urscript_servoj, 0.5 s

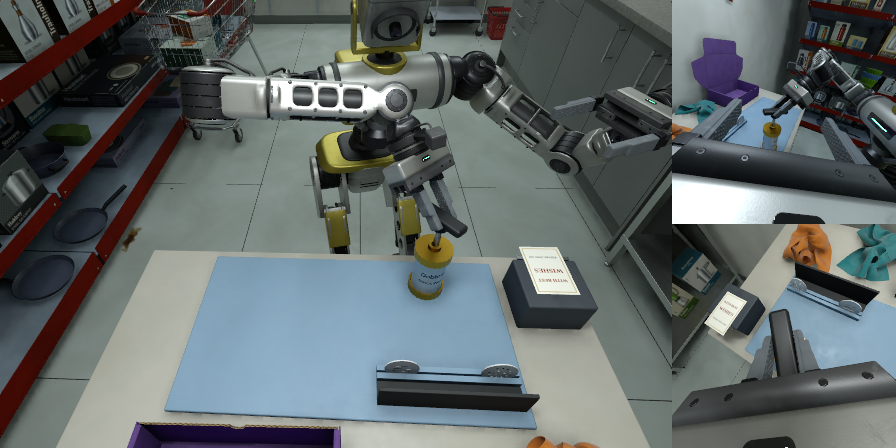R joints 121 32 -101 119 -104 62 68, 456 -16 203, 61 31 -73, 46 -89 0, 27. L joints 52 40 0 93 -55 89 -37, 436 207 331, 6 -100 -7, -100 -6 -3, 110. Torso joints 295. Base. Camera 873 -277 660, -69 13 -71, 20 98 -2
servoj([2.1100, 0.5565, -1.7552, 2.0768, -1.8094, 1.0908, 1.1904]) # right
rq_move(192) # right
servoj([0.9016, 0.6948, -0.0043, 1.6259, -0.9668, 1.5534, -0.6504]) # left
rq_move(0) # left
set_torso([0.295])
set_base([0.000, 0.000, 0.0000])

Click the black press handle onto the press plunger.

servoj([2.0987, 0.5661, -1.7582, 2.0872, -1.8292, 1.0801, 1.2038]) # right
rq_move(255) # right
